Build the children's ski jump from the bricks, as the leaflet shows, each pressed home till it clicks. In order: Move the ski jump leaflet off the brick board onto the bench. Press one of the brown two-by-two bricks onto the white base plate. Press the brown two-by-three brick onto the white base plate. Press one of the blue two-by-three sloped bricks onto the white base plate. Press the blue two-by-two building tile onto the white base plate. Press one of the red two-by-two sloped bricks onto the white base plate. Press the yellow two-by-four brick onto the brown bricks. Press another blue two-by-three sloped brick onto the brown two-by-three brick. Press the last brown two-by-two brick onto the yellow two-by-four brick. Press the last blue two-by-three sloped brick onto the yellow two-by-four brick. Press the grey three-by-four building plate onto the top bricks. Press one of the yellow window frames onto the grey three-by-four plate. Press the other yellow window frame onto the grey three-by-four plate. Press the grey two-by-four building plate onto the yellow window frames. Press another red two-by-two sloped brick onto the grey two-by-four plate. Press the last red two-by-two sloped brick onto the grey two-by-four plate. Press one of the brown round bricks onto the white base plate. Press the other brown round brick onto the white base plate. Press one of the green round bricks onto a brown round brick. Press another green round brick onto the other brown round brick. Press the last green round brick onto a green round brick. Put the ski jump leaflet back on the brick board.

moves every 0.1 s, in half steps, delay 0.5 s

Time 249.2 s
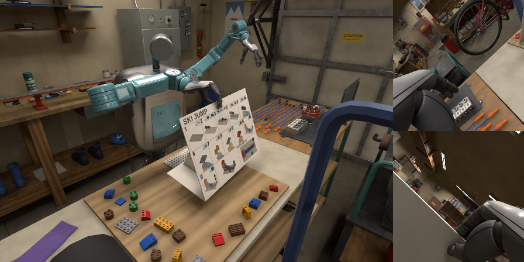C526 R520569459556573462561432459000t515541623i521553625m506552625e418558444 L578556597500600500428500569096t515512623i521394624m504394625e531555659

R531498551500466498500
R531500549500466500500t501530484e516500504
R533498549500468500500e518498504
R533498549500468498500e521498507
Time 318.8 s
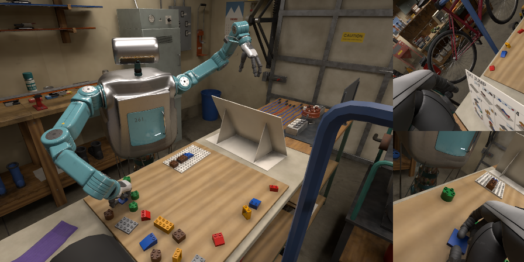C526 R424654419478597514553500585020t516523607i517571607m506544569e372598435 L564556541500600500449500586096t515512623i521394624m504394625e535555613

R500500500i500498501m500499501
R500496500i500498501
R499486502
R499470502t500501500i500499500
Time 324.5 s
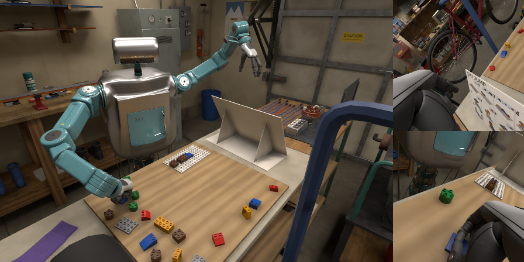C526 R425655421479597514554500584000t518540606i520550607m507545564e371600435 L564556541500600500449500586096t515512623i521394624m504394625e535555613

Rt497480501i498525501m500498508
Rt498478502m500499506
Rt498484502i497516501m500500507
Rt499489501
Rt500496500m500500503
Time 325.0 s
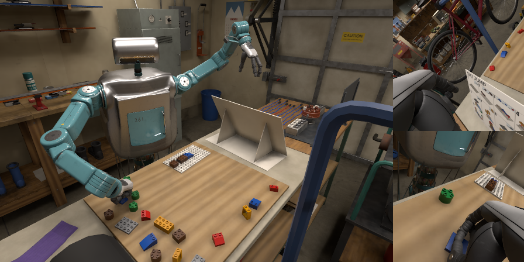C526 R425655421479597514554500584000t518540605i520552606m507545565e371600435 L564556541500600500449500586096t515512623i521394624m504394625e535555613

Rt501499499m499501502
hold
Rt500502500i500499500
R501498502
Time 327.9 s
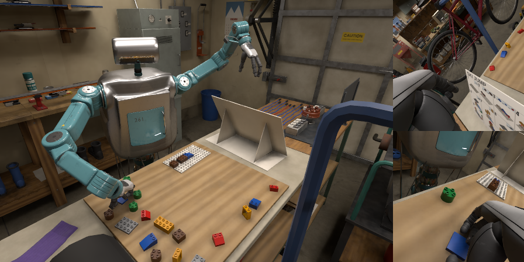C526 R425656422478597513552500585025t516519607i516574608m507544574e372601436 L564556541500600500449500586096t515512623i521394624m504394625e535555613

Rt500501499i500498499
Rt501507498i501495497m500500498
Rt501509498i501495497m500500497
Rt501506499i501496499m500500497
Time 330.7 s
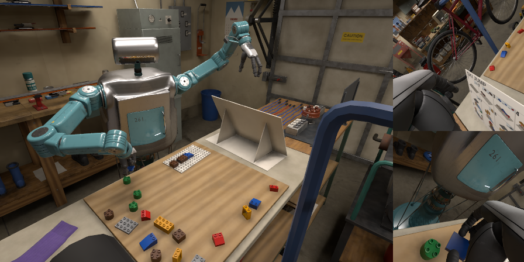C526 R428639450500600500510500599016t518525607i517567608m507545563e361596435 L564556541500600500449500586096t515512623i521394624m504394625e535555613

B506511534
B508516546
B510519556
B510521564
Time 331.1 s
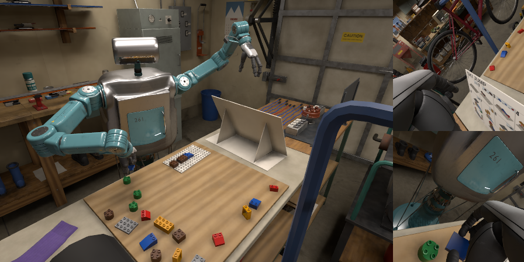C526 R429639450500600500509500600016t518525607i517567608m507545563e362596435 L564556543500600500448500585096t515512623i521394624m504394625e534555614

B511522569
B511523571
B511523571
B510522567
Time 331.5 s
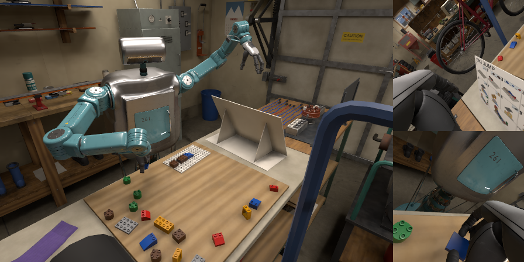C526 R451639453500600500496500600016t518525607i517567608m507545563e386596429 L572556563500600500437500577096t515512623i521394624m504394625e532555630

B509520560
B508516550
B507512539
B505508526
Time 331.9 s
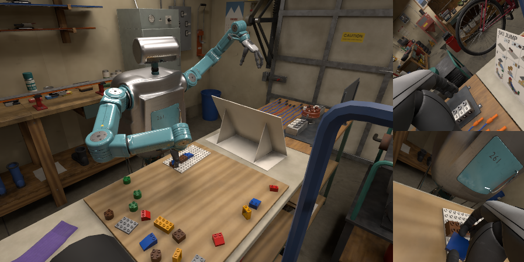C526 R487639467500600500472500596016t518525607i517567608m507545563e425596427 L578556603500600499420501560096t515512623i521394624m504394625e524555655

B502504513
hold
hold
hold
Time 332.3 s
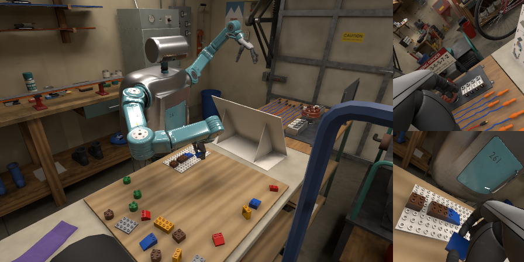C526 R505639478499600500459500591016t518525607i517567608m507545563e454596431 L577556625500600499413501548096t515512623i521394624m504394625e515555672

hold
hold
Rt498511495
hold
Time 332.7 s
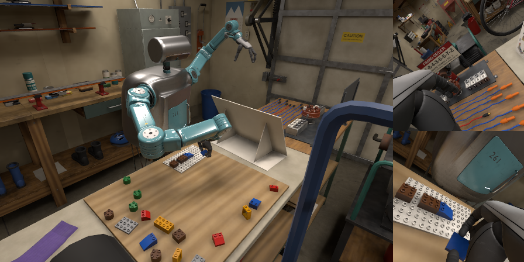C526 R508639479500600500457500590016t518525607i517567608m507545563e458596432 L576556628500600500411501546096t515512623i521394624m504394625e513555674

hold
R494504514498494504500
R486506529495486507500
R480510543494478511500
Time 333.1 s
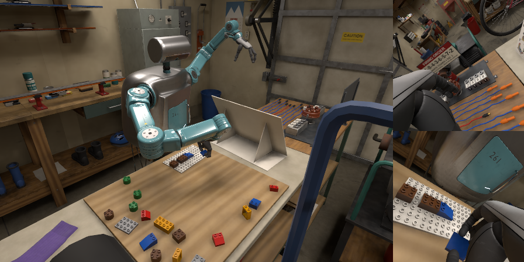C526 R508639479500600500457500590016t517525607i517567608m507545563e458596432 L576556628500600500411500546096t515512623i521394624m504394625e513555674

R477510549492476512500
R475512556491474514500
R474516557489472515500
R474518557490474512500
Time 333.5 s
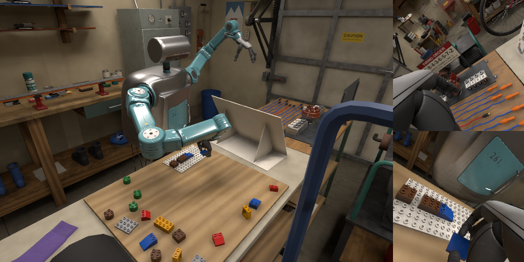C526 R506639482497600499453500588016t516525607i517567608m507545563e460597433 L576556628500600500411500546096t515512623i521394624m504394625e513555674

R475518553491476511500
R477520546491478511500
R482524536491482508500
R488526522496490504500
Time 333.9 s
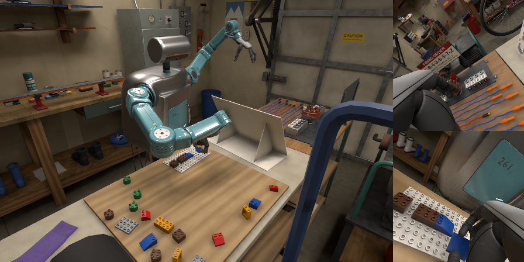C526 R501642493488599491437500578016t515525607i517567608m507545563e469599439 L576556628500600500411500546096t515512623i521394624m504394625e513555674

R494524511499496501500e508506509
R498516504500498500500
Rt501511495i502487495
hold
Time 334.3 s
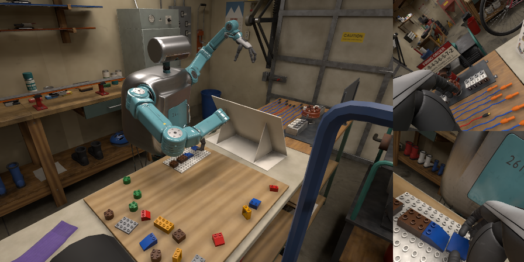C526 R496646503483597481425500566016t515525607i517567608m507545563e478602446 L576556628500600500411500546096t515512623i521394624m504394625e513555674

hold
R501506499499508501500
R503510497494514503500
R501512499494512503500
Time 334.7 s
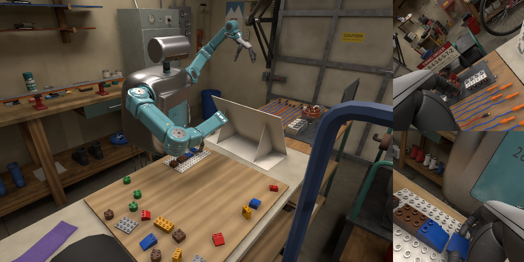C526 R495650504483597480424500565016t516525607i517567608m507545563e479603447 L576556628500600500411500546096t515512623i521394624m504394625e513555674

R499512501
R497510503
R499508501
R500504497
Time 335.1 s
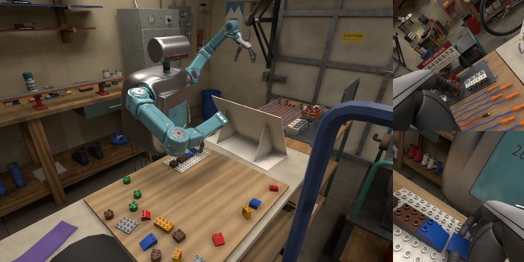C526 R495651504481596479427501568016t516525607i517567608m507545563e479604447 L576556628500600500411500546096t515512623i521394624m504394625e513555674

R500502494
R502502493
R504502496
R503502500
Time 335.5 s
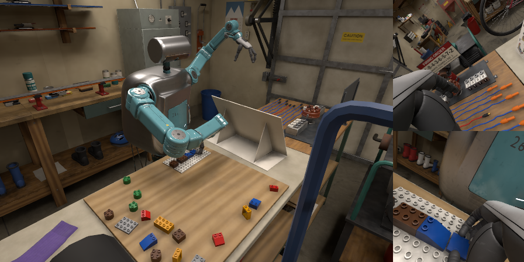C526 R495653504480596479429501570016t516525607i517567608m507545563e478605447 L576556628500600500411500546096t515512623i521394624m504394625e513555674

R498502504
R497502503
R497502497
R502502496
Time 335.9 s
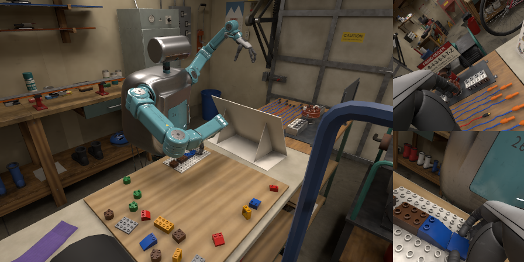C526 R495653503480596479429501570016t516525607i517567608m507545563e478605447 L576556628500600500411500546096t515512623i521394624m504394625e513555674

R504504499
hold
R501508501
R500508500
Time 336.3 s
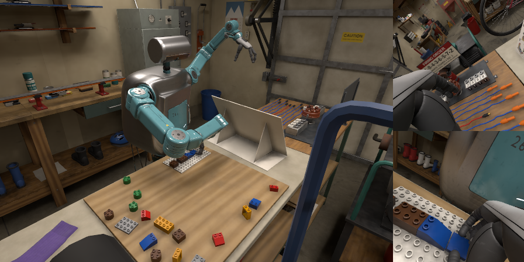C526 R495653503480596479429501570016t516525607i517567608m507545563e478605447 L576556628500600500411500546096t515512623i521394624m504394625e513555674

hold
hold
R500500500
R500494500501500499500
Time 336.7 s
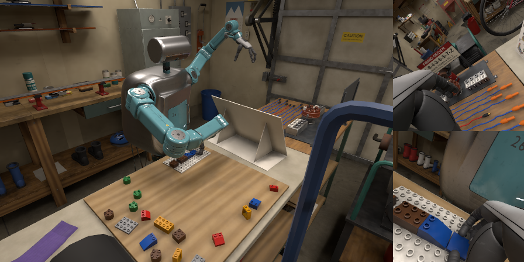C526 R495653503481596479429501570016t516525607i517567608m507545563e478605447 L576556628500600500411500546096t515512623i521394624m504394625e513555674

R499494501502496496500
R498498504499492493500
R498502504500492494500
R499504501500496497500
R499504496
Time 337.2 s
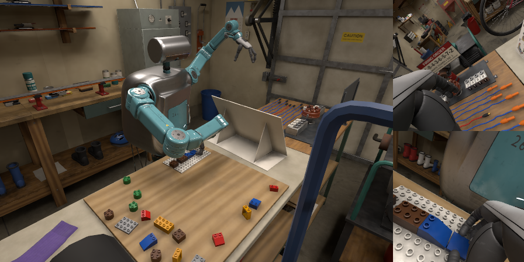C526 R495653503481596479428501570016t516525607i517567609m507545563e478605447 L576556628500600500411500546096t515512623i521394624m504394625e513555674

R499502493
R503500494
hold
R503502503
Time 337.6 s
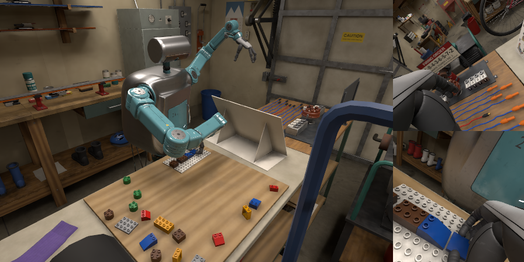C526 R495653504485597479426503567016t516525607i517567609m507545563e478605447 L576556628500600500411500546096t515512623i521394624m504394625e513555674

R498502507
R497502503
R497502497
R502502496t501510495
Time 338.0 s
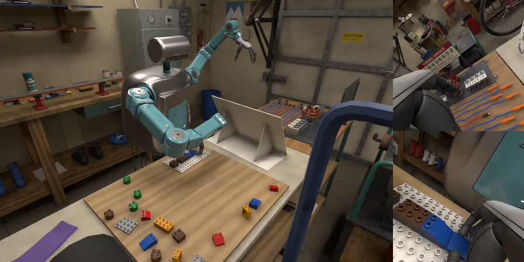C526 R496653503485597478425504567016t516525607i517567608m507545563e478605447 L576556628500600500411500546096t515512623i521394624m504394625e513555674

R504502499
R503504500
R500506500
R500506500
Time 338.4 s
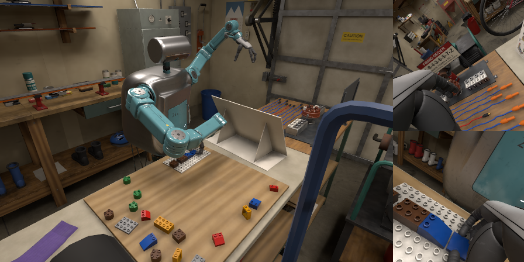C526 R495653504485597478426504567016t516525607i517567608m507545563e478605447 L576556628500600500411500546096t515512623i521394624m504394625e513555674

hold
hold
R500502500
R500500500
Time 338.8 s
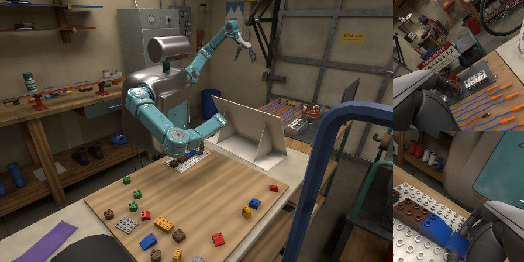C526 R496653503485597478425504567016t517525607i517567608m507545563e478605447 L576556628500600500411500546096t515512623i521394624m504394625e513555674

R500496500
R500494500
R500494500
hold
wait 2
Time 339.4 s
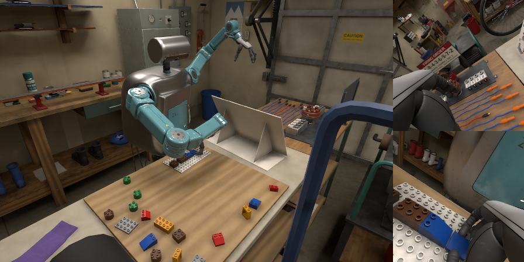C526 R496653503485597478425504567016t517525607i517567608m507545563e478605447 L576556628500600500411500546096t515512623i521394624m504394625e513555674

R501500501495496507500
R500500503492492512500
R500500503494494511500
R500500500
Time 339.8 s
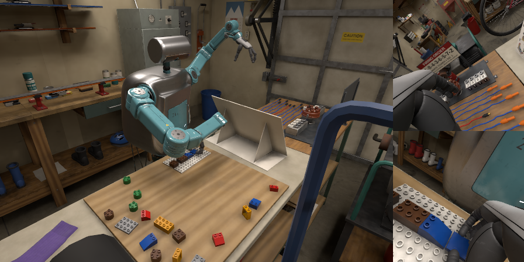C526 R496652503485597478425504567016t517525607i517567608m507545563e478604447 L576556628500600500411500546096t515512623i521394624m504394625e513555674

hold
hold
hold
R500502503500500506500e507490505
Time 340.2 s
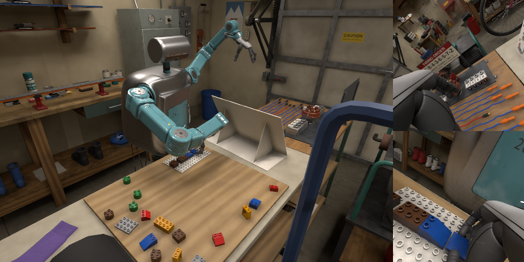C526 R495652504480595474423501564016t517525607i517567608m507545563e481605450 L576556628500600500411500546096t515512623i521394624m504394625e513555674

R500504503498500510500e512488508
R500506503498500507500
R499506501e506492500
R499504496e503488497
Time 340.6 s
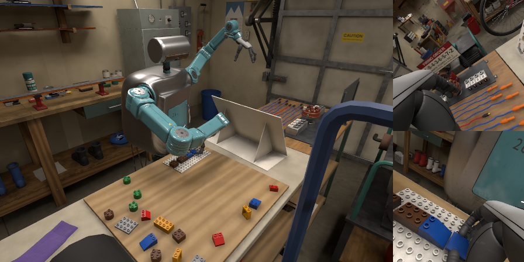C526 R495652504480594474423501564016t517525607i517567608m507545563e481605450 L576556628500600500411500546096t515512623i521394624m504394625e513555674

R500502492
R503502494
R504502499
R503502503
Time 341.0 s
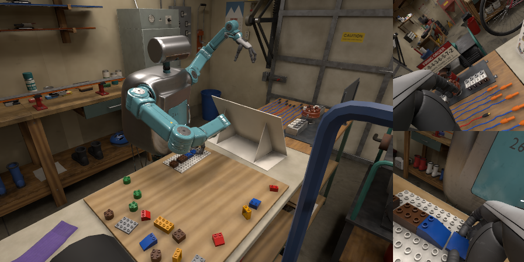C526 R495653504475593473423498564016t517525607i517567608m507545563e483603451 L576556628500600500411500546096t515512623i521394624m504394625e513555674

R497502506
R497502503
R499502499
R503502497
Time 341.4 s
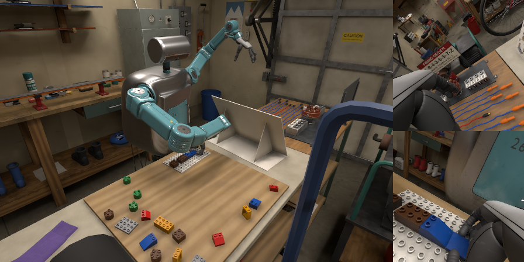C526 R495653503475593473423498564016t517525607i517567608m507545563e483602450 L576556628500600500411500546096t515512623i521394624m504394625e513555674

R504504499
hold
R501506501
hold
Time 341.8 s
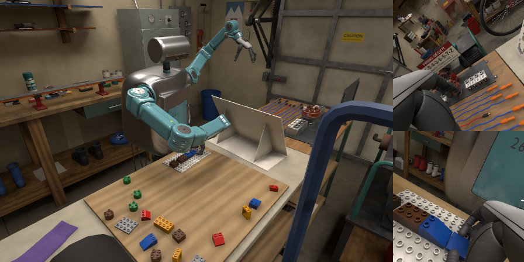C526 R495653504476593473423498564016t518525607i517567608m507545563e483602450 L576556628500600500411500546096t515512623i521394624m504394625e513555674

R500506500
hold
hold
R500504500
R500500500t498510496i503487493
R500496500
R500494500
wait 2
